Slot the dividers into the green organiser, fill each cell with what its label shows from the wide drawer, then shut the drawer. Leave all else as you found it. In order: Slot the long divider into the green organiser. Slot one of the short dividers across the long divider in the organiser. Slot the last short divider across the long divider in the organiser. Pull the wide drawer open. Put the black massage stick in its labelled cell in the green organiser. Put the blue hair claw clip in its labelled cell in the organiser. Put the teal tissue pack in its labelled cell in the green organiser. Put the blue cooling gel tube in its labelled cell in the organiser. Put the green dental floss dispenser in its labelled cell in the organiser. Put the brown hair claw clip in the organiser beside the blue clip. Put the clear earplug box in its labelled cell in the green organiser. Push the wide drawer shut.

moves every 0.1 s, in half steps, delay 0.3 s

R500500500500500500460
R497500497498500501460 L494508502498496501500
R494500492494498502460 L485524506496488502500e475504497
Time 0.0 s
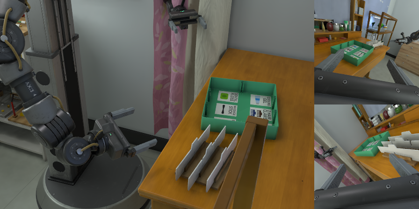C533 R489663468580507560554535424110e405595455 L531647608524507403403506476110e465607700

R488498486492496506460 L472544511494478502500e453504496
R483498479488494507460 L457564518493468503500e435508488
R477498475484494509460 L447574524491462504500e419512477
R476498469480492510500 L436580528492458508500e408514465
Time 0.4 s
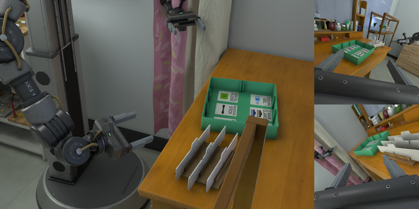C533 R488663467579509560554534423073e405595455 L529650609529506404404504472110e463607700

R473498466479492513500 L429578532496458510500e408508465
R474498463479492513500 L419576533500460515500e412500469
R472500464479492513500 L412572538502464521500e421492481
R474498463479492511500 L408562540504470526500e427484491
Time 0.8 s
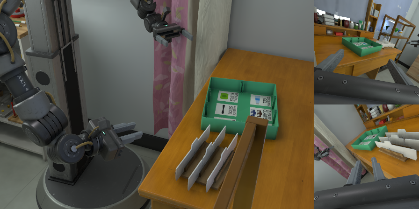C533 R484663462575521562556529422026e404588449 L518664614552502414414499448110e449609696

R472500464479492511500 L408552538506476530500e434476501
R474500463477494512500 L408542538509482533500e432468508
R474500463477494514500 L409532535510488535500e436460518
R474500463479494513500 L411524537511492537500
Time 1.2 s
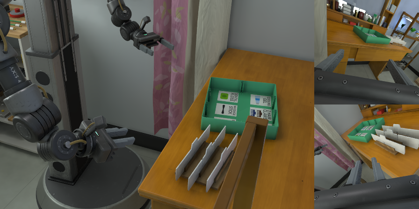C533 R478663455570536562558523422026e403579443 L501678621568513428429489430110e433608692

R475500461479494513500 L416518539511494537500
R475498461477494512500 L421514545512494534500
R475498461477494512500 L434508555515492531500
R473498461477494512500 L450502568518490527500
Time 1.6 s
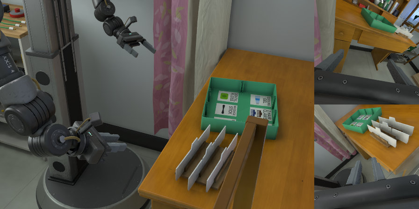C533 R473663447564550558559516421026e403570438 L483684628568534435439478424110e421601695

R472498459479496511500 L475492582523486519500
R474496459479496511500 L502484594528484510500
R476496462479496511500 L532476599531480502500
R480496467480496510500 L554470599533480495500
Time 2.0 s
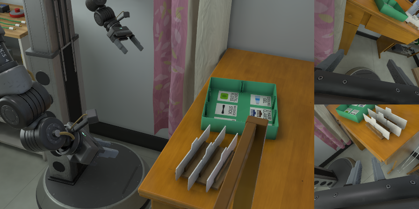C533 R468663439557564552562508422026e403563435 L471685640563554444449475418110e413591702

R485496474486498508500 L558470584529482490500
R487498479490498506500 L552474563524486490500
R491500489 L532484536514492492500
L515492515
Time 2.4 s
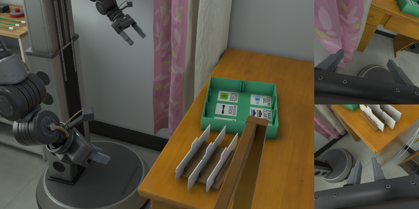C533 R464662432552574543563502422026e402556433 L478680659568564465460492409110e410582708

R499500498498500501500
hold
hold
B500500501
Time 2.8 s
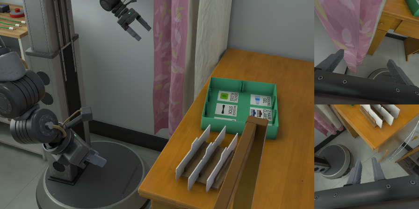C533 R462662430550576541564500423026e402555432 L483677665572564473464502407110e409580709

B503500510
B506500526
R504500500 B511500544
R507500501 L503502501 B514501557
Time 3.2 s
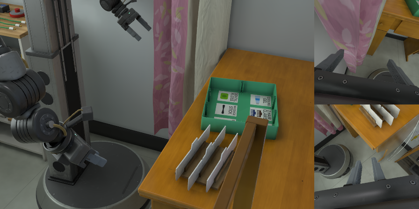C533 R463662430549577541564500423026e402554432 L483677665573563473464502407110e409580709

R508500503 B516501566
L501500502 B517501570
L498500501500498500500 B517501567
B515501562
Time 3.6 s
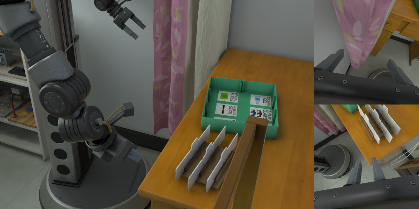C533 R489662436544577547574500432026e423554430 L477677672576563484477502403110e400580705

L500500500 B512501550
R497500499 B508500534
B504500517
R495498498
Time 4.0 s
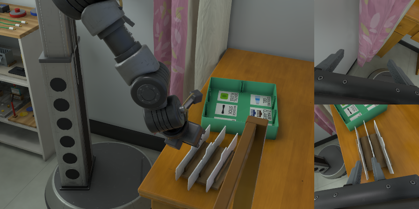C533 R524662450533577555585500448026e461554431 L466677679577564499497502400110e384580697

R494498496 L499498498500502500500
hold
L503500501
hold
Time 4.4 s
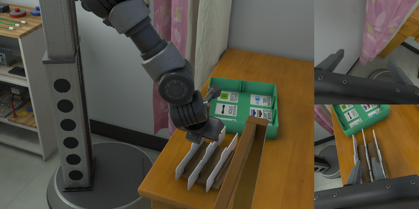C533 R531662454531577556588500452026e474554434 L464677680577563503502502400110e379580693

R501500502
hold
L497500499
hold
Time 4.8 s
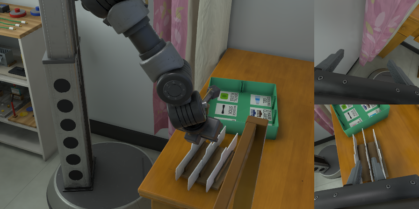C533 R531662454531577556587500452026e473554433 L464677680577564502501502400110e379580694

hold
R505512507
R509528516
R513546527
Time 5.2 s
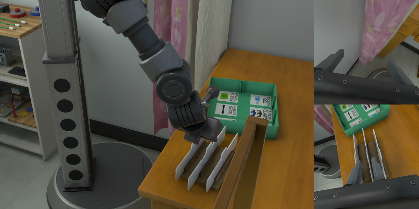C533 R531662454531577556587500452026e473554433 L464677680577564502501502400110e379580694

R517554532
R516554528
R514548523
R509540516
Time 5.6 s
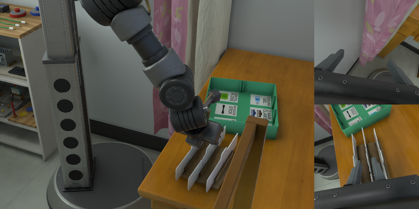C533 R533668457531577556588500452026e475559435 L464677680577564502501502400110e379580694

R505532513
R503518507
hold
hold
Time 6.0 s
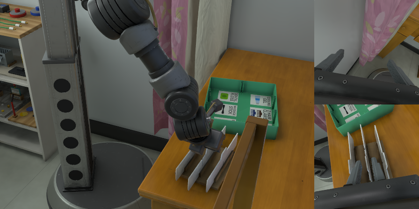C533 R535677461531577556588500452026e478568440 L464677680577564502501502400110e379580694

R500500500
hold
R500500500500500500474
hold
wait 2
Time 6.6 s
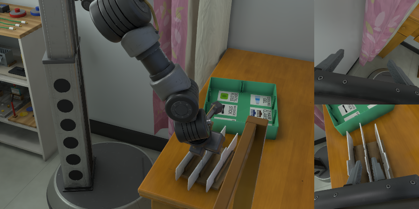C533 R535678462531577556587500452026e479570441 L464677680577564502501502400110e379580694

hold
hold
R500488500
R500466500
R501436502
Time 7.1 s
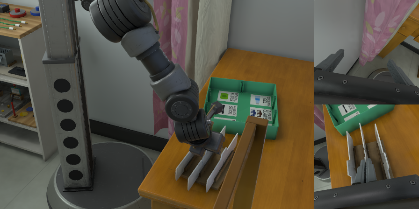C533 R535678462531577556587500452002e479570441 L464677680577564502501502400110e379580694

R502410506
R514412529502496499500
R532440567502490499500
R549476597500488500500
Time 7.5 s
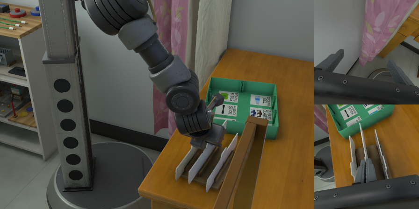C533 R536670462531577556587500451002e477565438 L464677680577564502501502400110e379580694

R556494609500486500500
R556502611501486502500
R557504613501486502500
R556504609500488500500
